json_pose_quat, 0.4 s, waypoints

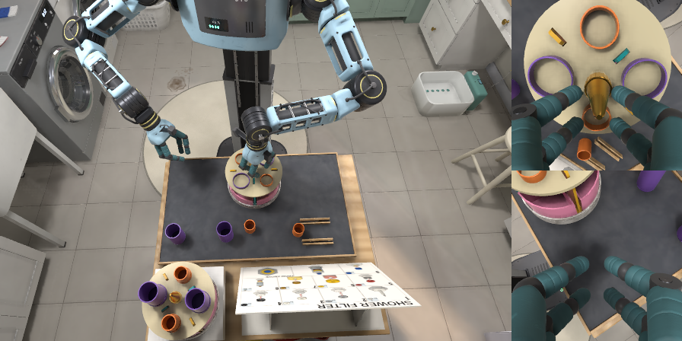R 403 -138 167, 19 49 -85, 93 -36 0, 14, tips 19 -15 131, 19 15 131, -19 15 131, -19 -15 131. L 418 118 177, 0 0 -100, -83 56 0, 28, tips 19 22 131, 19 -22 131, -19 -22 131, -19 22 131. Base. Camera 886 197 1034, -47 -8 -88, -15 99 -1
{"right": {"position": [0.403, -0.138, 0.167], "rotation": [0.155, -0.792, -0.545, -0.226], "gripper": 0.014, "thumb": [0.019, -0.015, 0.131], "index": [0.019, 0.015, 0.131], "middle": [-0.019, 0.015, 0.131], "ring": [-0.019, -0.015, 0.131]}, "left": {"position": [0.418, 0.118, 0.177], "rotation": [0.001, 0.468, -0.884, -0.002], "gripper": 0.028, "thumb": [0.019, 0.022, 0.131], "index": [0.019, -0.022, 0.131], "middle": [-0.019, -0.022, 0.131], "ring": [-0.019, 0.022, 0.131]}, "base": [0.000, 0.000, 0.000]}

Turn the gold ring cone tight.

{"left": {"position": [0.405, 0.122, 0.177], "rotation": [-0.001, 0.747, -0.664, 0.000], "thumb": [0.019, 0.021, 0.131], "index": [0.019, -0.021, 0.131]}}
